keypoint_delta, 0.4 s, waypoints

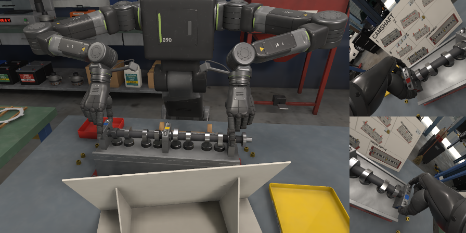R -230 420 669, 0 100 0, -15 0 -99, 50, tips 15 5 125, 15 94 127, 7 45 63, -10 42 56, -22 42 51. L 158 420 622, 0 100 1, 13 -1 99, 47, tips 15 -6 124, 15 -91 125, 7 -45 63, -10 -43 56, -22 -41 51. Base. Camera 582, -1 50 86, 100 2 0

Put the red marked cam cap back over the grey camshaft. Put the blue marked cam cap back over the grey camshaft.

R500507501498500484503500514t501515500i500493501m500500500r499501499l501499501 L500507500498500486503500516t500486500i501513501m500500500r500500500l500500500 B500500500
